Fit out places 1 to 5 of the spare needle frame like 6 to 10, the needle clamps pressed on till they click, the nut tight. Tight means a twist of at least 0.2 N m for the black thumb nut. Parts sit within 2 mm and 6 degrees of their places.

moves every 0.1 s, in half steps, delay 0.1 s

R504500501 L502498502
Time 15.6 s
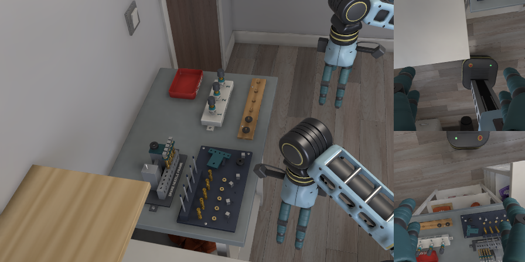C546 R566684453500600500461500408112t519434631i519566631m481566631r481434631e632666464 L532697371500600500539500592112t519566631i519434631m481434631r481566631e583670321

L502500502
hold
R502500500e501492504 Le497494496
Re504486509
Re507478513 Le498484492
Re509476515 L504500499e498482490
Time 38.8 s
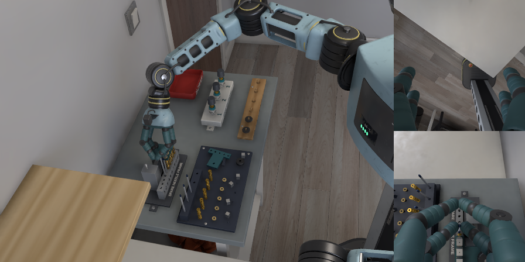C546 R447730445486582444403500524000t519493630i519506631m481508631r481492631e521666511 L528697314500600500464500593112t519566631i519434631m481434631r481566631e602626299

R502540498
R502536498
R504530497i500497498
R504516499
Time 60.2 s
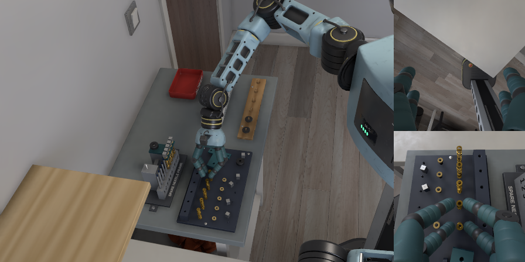C546 R481754445486582444403500524008t519488631i519512631m481513631r481487631e536671523 L528697314500600500464500593112t519566631i519434631m481434631r481566631e602626299

Rt500505500i500495500m500501500r500499500
Rt500501499i500499499m500498499r500501499
R502498502t500503498i500495497m500493497r500507497
R502486502t500506497i500490495m500488496r500512496
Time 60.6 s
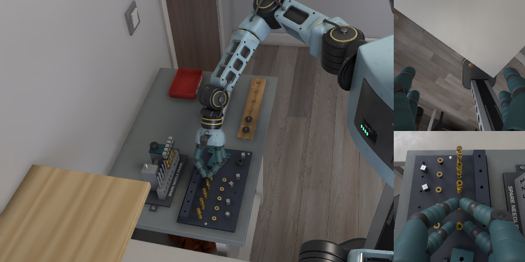C546 R481753445486582444403500524000t519493631i519507631m481512631r481487631e536671523 L528697314500600500464500593112t519566631i519434631m481434631r481566631e602626299

R502472500t500507497i500489495m500487495r500513495
R502460500t500501500i500498499m500496499r500504499
R500452500i500498499
R492440500t500501499m500496498
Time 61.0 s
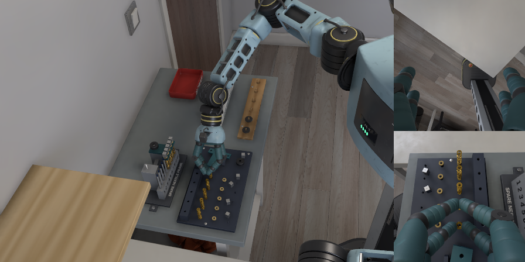C546 R481750445486582444403500524000t519494630i519506630m481510631r481489631e538670524 L528697314500600500464500593112t519566631i519434631m481434631r481566631e602626299

R476430501
R442422503
R407422506
R385424506e435478462 Le498498500
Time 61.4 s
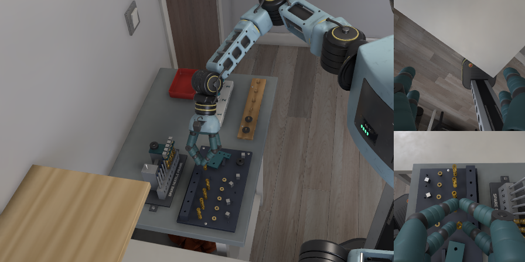C546 R476738446486582445403500524000t519493630i519507630m481511631r481489631e539669524 L528697314500600500464500593112t519566631i519434631m481434631r481566631e602626299

R379432506
R389454508
R412478509
R446494507
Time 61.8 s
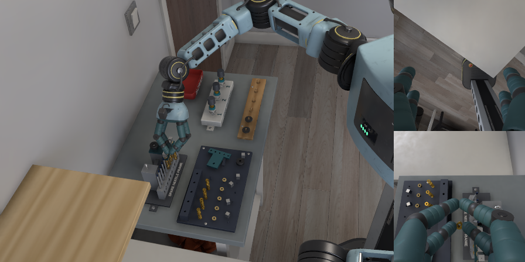C546 R455726447487582444403501524000t519493630i519507630m481511631r481489631e527665517 L528697314500600500464500593112t519566631i519434631m481434631r481566631e602626299

hold
hold
hold
hold
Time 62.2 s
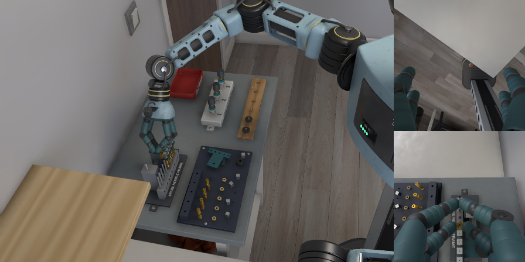C546 R448726448487582444403500524000t519493630i519507630m481511631r481489631e523665513 L528697314500600500464500593112t519566631i519434631m481434631r481566631e602626299

hold
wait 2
R502500502
hold
hold
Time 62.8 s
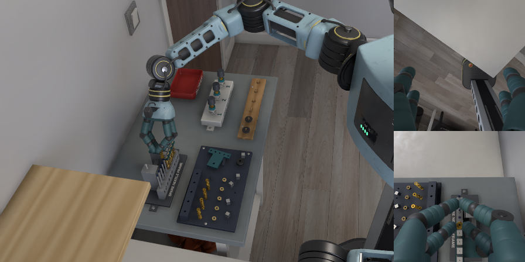C546 R448726448486582444403500524000t519493630i519507630m481511631r481489631e523665513 L528697314500600500464500593112t519566631i519434631m481434631r481566631e602626299

hold
R502506500
R502516502
R502532502
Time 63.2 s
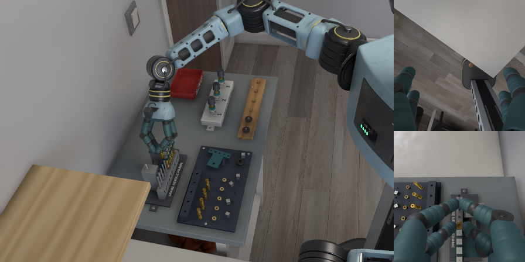C546 R448727448486582444403500524000t519493630i519507630m481511631r481489631e523665513 L528697314500600500464500593112t519566631i519434631m481434631r481566631e602626299

R504542501
R504552499
R504556499
R502548500
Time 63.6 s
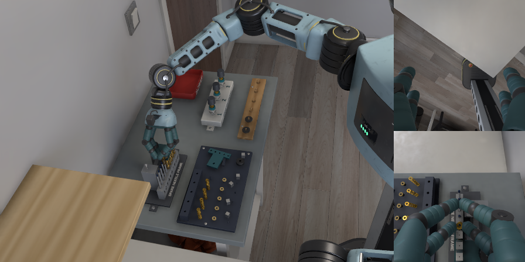C546 R448735448486582444403500524000t519493630i519507630m481511631r481489631e522667512 L528697314500600500464500593112t519566631i519434631m481434631r481566631e602626299

R502534500
R502518500
hold
hold
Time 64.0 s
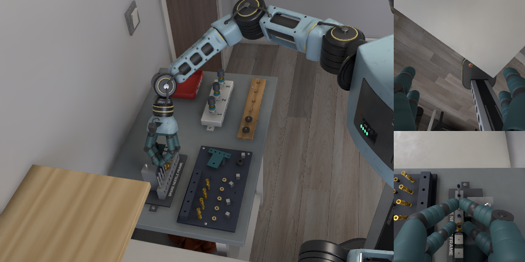C546 R448741448486582444403500524000t519493630i519507630m481511631r481489631e520669511 L528697314500600500464500593112t519566631i519434631m481434631r481566631e602626299

hold
hold
hold
hold
hold
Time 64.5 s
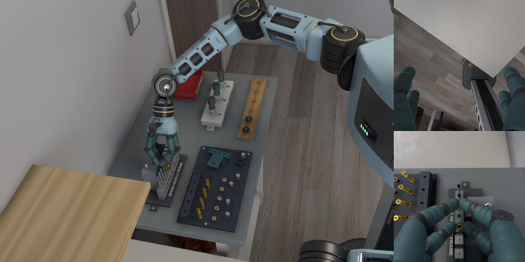C546 R448741448486582444403500524000t519493630i519507630m481511631r481489631e520669511 L528697314500600500464500593112t519566631i519434631m481434631r481566631e602626299

R504496499
hold
hold
hold
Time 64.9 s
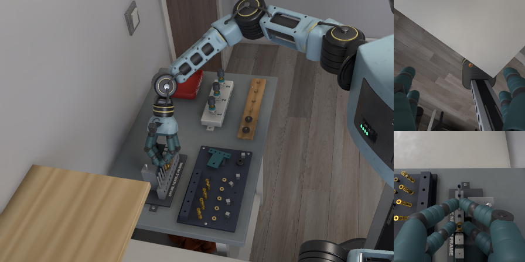C546 R448741448486582444403500524000t519493630i519507630m481511631r481489631e520669511 L528697314500600500464500593112t519566631i519434631m481434631r481566631e602626299

hold
R502496500t500499500i500501500m500498499r500502499
Rt500493501i500506501m500503500r500497500
R502492500t500490501i500510501m500506500r500495500
R502474502m500506500r500495500
R506456499i500506500
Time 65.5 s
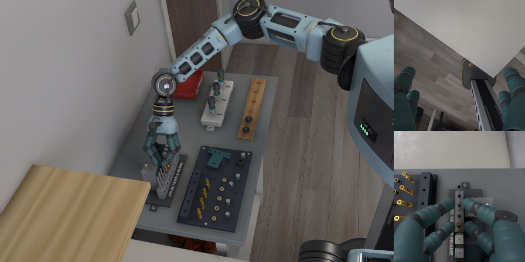C546 R448740448486582444403500524012t519486631i519513631m481515631r481485631e521669511 L528697314500600500464500593112t519566631i519434631m481434631r481566631e602626299

R529448490
R555456479
R582492472
R599530466
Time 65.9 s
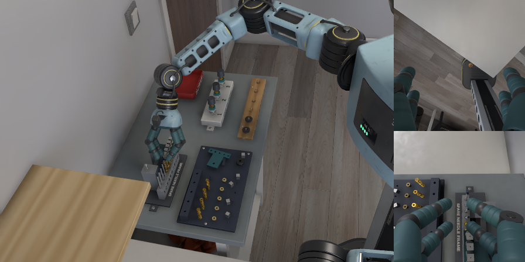C546 R454732446486582445403500524018t519483631i519517631m481518631r481483631e524667514 L528697314500600500464500593112t519566631i519434631m481434631r481566631e602626299

R605558463
R603568463
R590572468
R570572474
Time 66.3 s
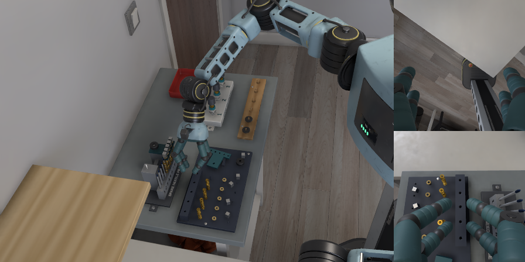C546 R472742439486582445403499524018t519483631i519517631m481518631r481483631e530669519 L528697314500600500464500593112t519566631i519434631m481434631r481566631e602626299

R544560485e489504494
R521546494
R506526499
hold
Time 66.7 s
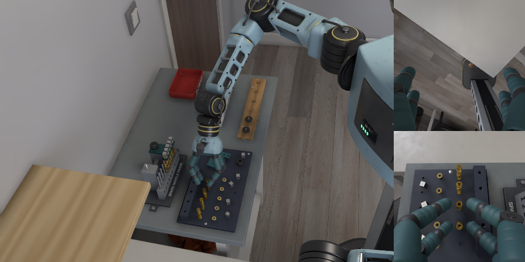C546 R479753437486582444403500524018t519483631i519517631m481518631r481483631e530670519 L528697314500600500464500593112t519566631i519434631m481434631r481566631e602626299

hold
hold
Rt500505500i500495500m500496500r500505500
hold
Rt500505500m500496500r500505500
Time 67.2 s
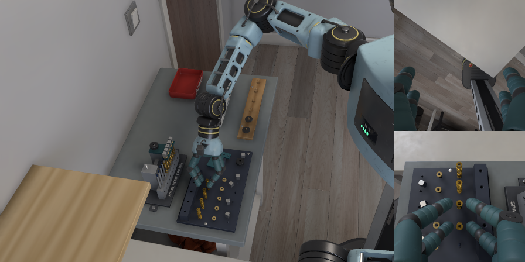C546 R479754437486582444403500524014t519485631i519515631m481516631r481485631e529670518 L528697314500600500464500593112t519566631i519434631m481434631r481566631e602626299

Rt500505500i500495500m500496500r500505500
Rt500505500i500495500m500496500r500505500
Rt500505500i500495500m500496500r500505500
Rt500505500i500495500m500501500r500500499
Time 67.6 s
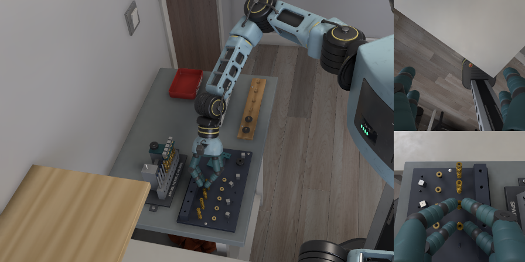C546 R479754437486582444403500524002t519492631i519510631m481513631r481489632e529670518 L528697314500600500464500593112t519566631i519434631m481434631r481566631e602626299

Ri500495500r500500499
R502496500t500502498i500496498m500494498r500507497
R502484500t500502498m500493498
R502470500
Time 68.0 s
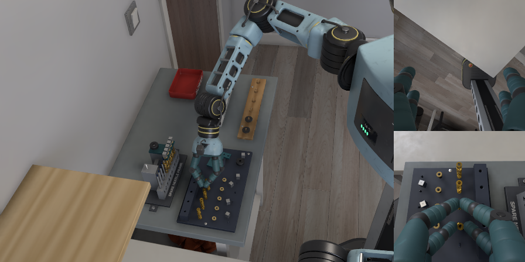C546 R479753437486582444403500524000t519494631i519507631m481513631r481490631e529670518 L528697314500600500464500593112t519566631i519434631m481434631r481566631e602626299

R502460502
R500454500
R492442502
R478430504
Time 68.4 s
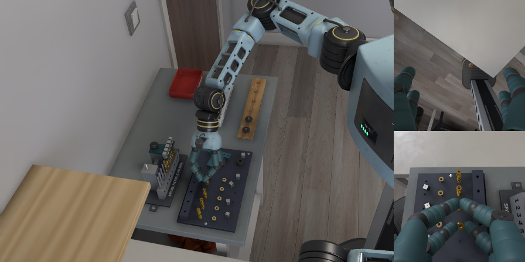C546 R479746437486582444403500524000t519494631i519507630m481513631r481491631e532669520 L528697314500600500464500593112t519566631i519434631m481434631r481566631e602626299

R445424513
R412422521
R391426526
R383432525
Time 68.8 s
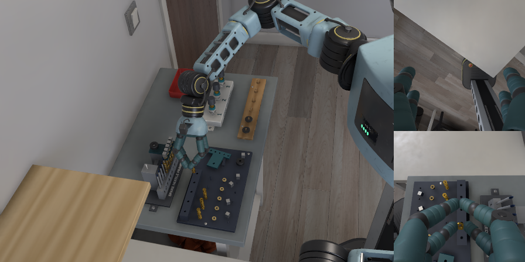C546 R467733440486582444403500524000t519494631i519507630m481513631r481491631e531668520 L528697314500600500464500593112t519566631i519434631m481434631r481566631e602626299

R394454523e448482453
R414478519
R447492512
hold
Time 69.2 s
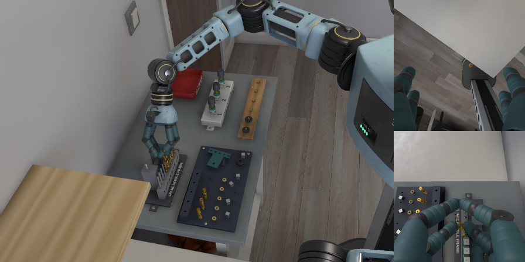C546 R449725444487582444403501524000t519494631i519507630m481513631r481491631e522665513 L528697314500600500464500593112t519566631i519434631m481434631r481566631e602626299

hold
hold
hold
R502500500
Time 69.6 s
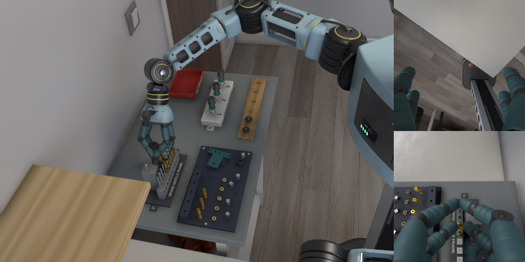C546 R447725444486582444403500524000t519494631i519507630m481513631r481491631e521665511 L528697314500600500464500593112t519566631i519434631m481434631r481566631e602626299

hold
R502504500
R504512501
R505524503
R504536501
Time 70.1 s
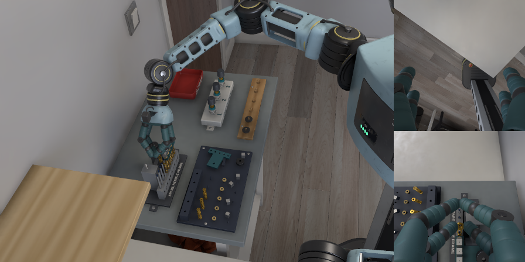C546 R447726444486582444403500524000t519494631i519507630m481513631r481491631e521665511 L528697314500600500464500593112t519566631i519434631m481434631r481566631e602626299

R504546501
R506556499
R504554499
R504544499
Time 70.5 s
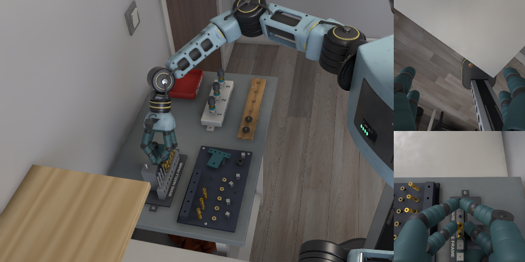C546 R447734444486582444403500524000t519494631i519507630m481513631r481491631e520667510 L528697314500600500464500593112t519566631i519434631m481434631r481566631e602626299

R504528501
hold
hold
hold
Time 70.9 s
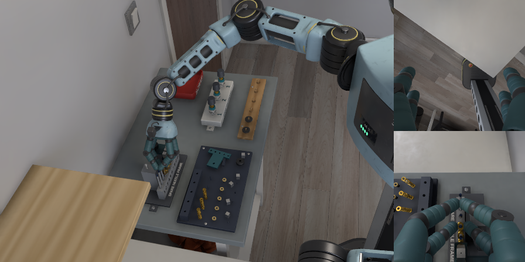C546 R448741444486582444403500524000t519494631i519507630m481513631r481491631e519669509 L528697314500600500464500593112t519566631i519434631m481434631r481566631e602626299

hold
Rt500501499i500498499m500495498r500505498
R502496500t500496500i500503500m500499499r500500499
Rt500491501i500508501m500503500r500494500
R502490500t500490501i500510501m500505500r500493500
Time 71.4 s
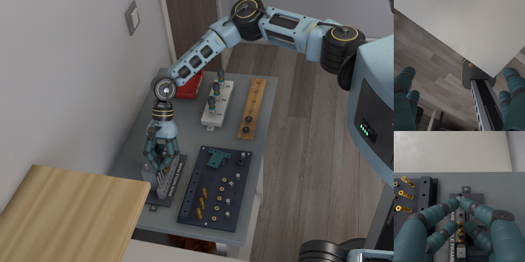C546 R448741444486582444403500524001t519492630i519508630m481513631r481489631e519669509 L528697314500600500464500593112t519566631i519434631m481434631r481566631e602626299

R502470500r500493500
R505446497i500504500r500496500
R527440484m500501500
R554454473
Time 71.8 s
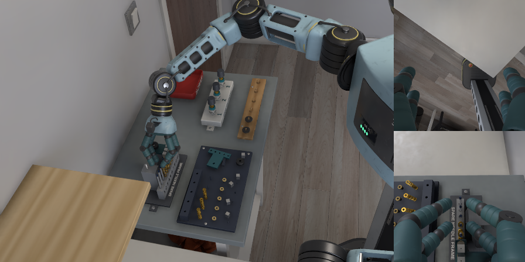C546 R448735444486582444403500524018t519483631i519517631m481517631r481483631e520668510 L528697314500600500464500593112t519566631i519434631m481434631r481566631e602626299

R579494458
R594532451
R599560446e511506512
R598570448e503506504
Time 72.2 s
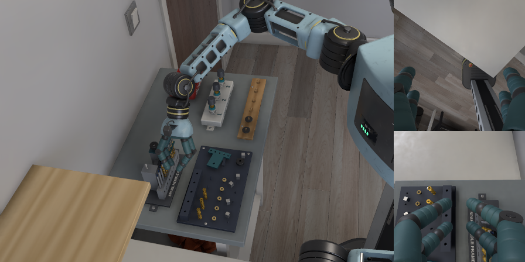C546 R462735437486582445403499524018t519483631i519517631m481517631r481482631e525667515 L528697314500600500464500593112t519566631i519434631m481434631r481566631e602626299

R583574455
R567574466
R541564480
R519548492
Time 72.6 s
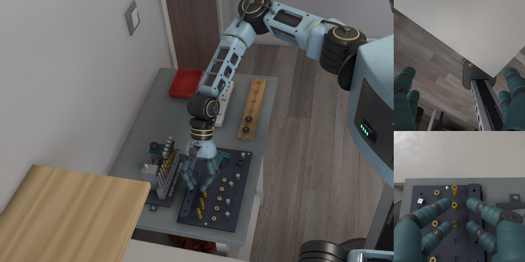C546 R476749429486582445403500524018t519483631i519517631m481517631r481482631e525669515 L528697314500600500464500593112t519566631i519434631m481434631r481566631e602626299

R506528499
R502512502
hold
hold
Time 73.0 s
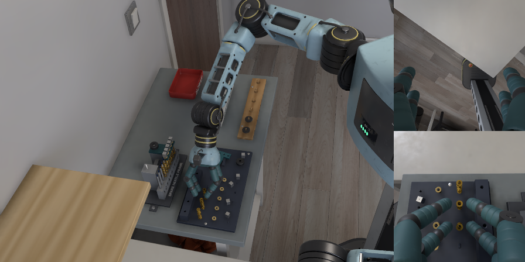C546 R477754428486582444403500524018t519483631i519517631m481517631r481482631e523670513 L528697314500600500464500593112t519566631i519434631m481434631r481566631e602626299

hold
Rt500506500i500495500m500495500r500505500
hold
Rt500506500i500495500m500495500
Rt500506500i500495500m500495500r500505500
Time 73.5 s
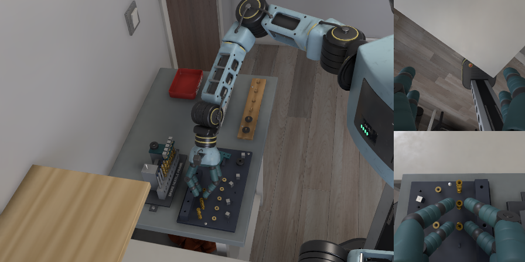C546 R477754429486582444403500524009t519488631i519513631m481514631r481486631e523670513 L528697314500600500464500593112t519566631i519434631m481434631r481566631e602626299

Rt500506500i500495500m500495500r500505500
Rt500506500i500495500m500497500r500502500
R502496500i500495500m500500499r500499500
R502486500t500502499i500497499m500495498r500504499
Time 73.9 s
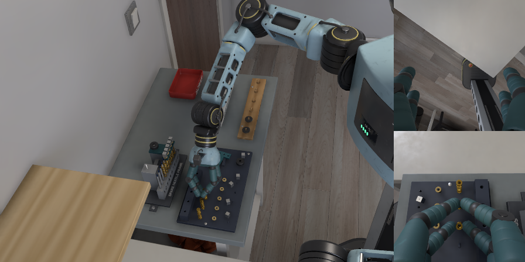C546 R477754429486582444403500524000t519494632i519509631m481511632r481488632e523670513 L528697314500600500464500593112t519566631i519434631m481434631r481566631e602626299

R502472500t500505497i500493496m500490496r500510496
R502460500t500503498i500495498m500493498r500507498
R500452500i500496498r500506498
R493442504m500494498
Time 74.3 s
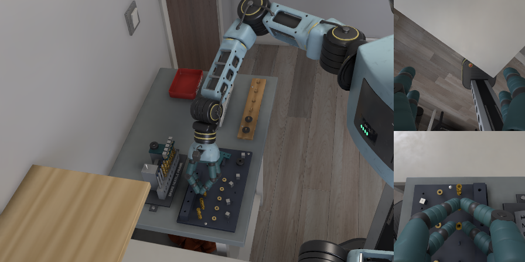C546 R477749428486582444403500524000t519495631i519508631m481510631r481488632e524669514 L528697314500600500464500593112t519566631i519434631m481434631r481566631e602626299

R479430508
R447424523
R415422535
R394424543
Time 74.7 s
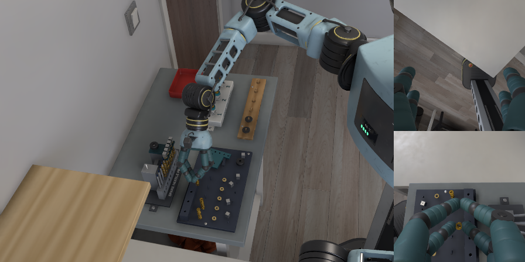C546 R470736431486582445403500524000t519495631i519508631m481510631r481488632e526667516 L528697314500600500464500593112t519566631i519434631m481434631r481566631e602626299

R388430544e469478469
R399454538i500497498
R416476531t500502499
R449494518
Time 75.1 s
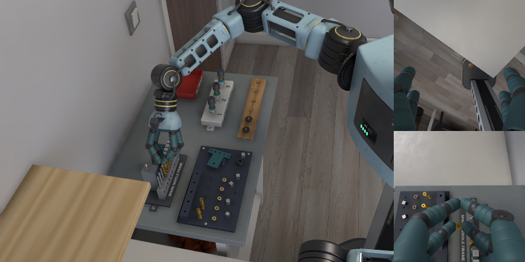C546 R451726439487582444403501524000t519495631i519508631m481510631r481488632e522664512 L528697314500600500464500593112t519566631i519434631m481434631r481566631e602626299

hold
hold
Rt500502499
hold
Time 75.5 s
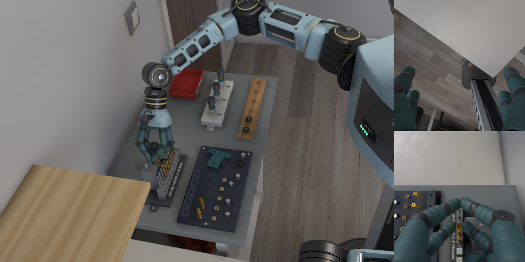C546 R446726440487582444403500524000t519495631i519508630m481510631r481488632e519664509 L528697314500600500464500593112t519566631i519434631m481434631r481566631e602626299

hold
hold
hold
R502500502
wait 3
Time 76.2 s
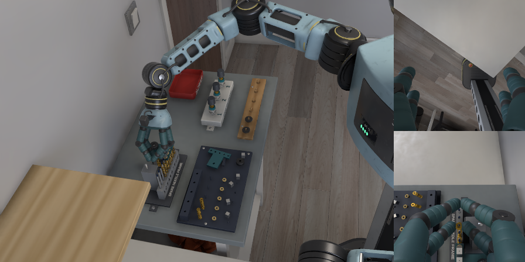C546 R446726440486582444403500524000t519495631i519508630m481510631r481488632e519664509 L528697314500600500464500593112t519566631i519434631m481434631r481566631e602626299

R504508499
R504516501
R504530501
R502542502
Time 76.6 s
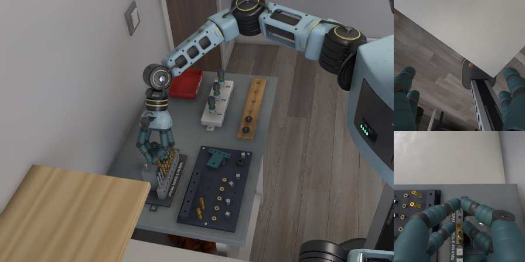C546 R446728441486582444403500524000t519495631i519508630m481510631r481488632e519665509 L528697314500600500464500593112t519566631i519434631m481434631r481566631e602626299

R502552500
R502556500
R502548502
R502534502
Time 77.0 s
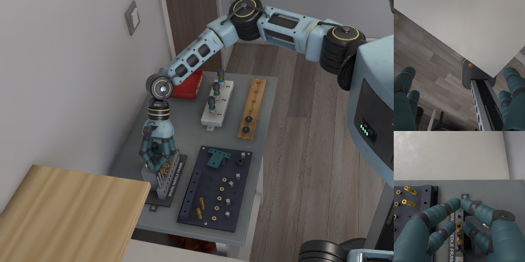C546 R446738441487582444403500524000t519495631i519508630m481510631r481488632e517667507 L528697314500600500464500593112t519566631i519434631m481434631r481566631e602626299

R502518500
hold
hold
hold
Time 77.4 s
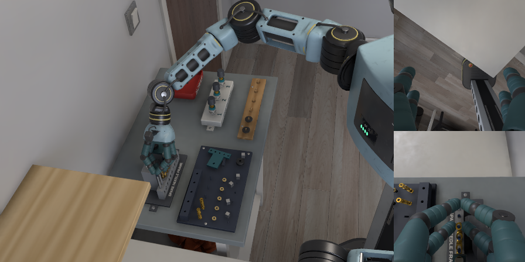C546 R446741441486582444403500524000t519495631i519508630m481510631r481488632e517669506 L528697314500600500464500593112t519566631i519434631m481434631r481566631e602626299

Rt500501499
hold
Rt500498499i500500499m500498498r500504498
R502496502t500492500i500506500m500503499r500499499
Rt500488501i500510501m500507500r500495500
R502492500m500507501r500495500
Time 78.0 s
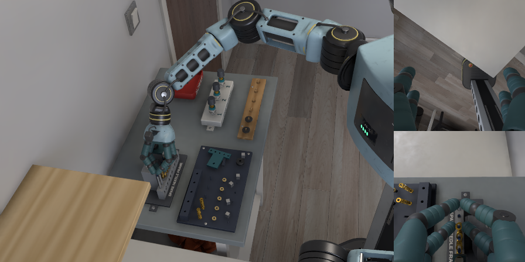C546 R446741441486582444403500524001t519492630i519509630m481511631r481487631e517669506 L528697314500600500464500593112t519566631i519434631m481434631r481566631e602626299

R504474499m500507501
R507456496t500499500i500502500
R527448482m500502500
R550458466m500499500
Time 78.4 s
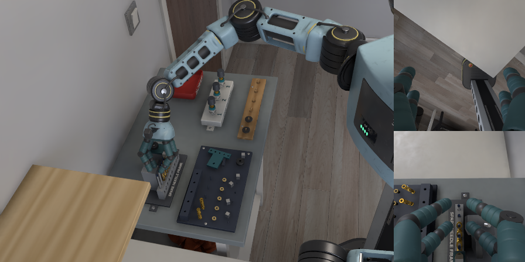C546 R446737441486582444403500524019t519482631i519517631m481518631r481483631e518668508 L528697314500600500464500593112t519566631i519434631m481434631r481566631e602626299

R575492446m500499500
R589528435e508496509 Le494500501
R597556432
R595566434
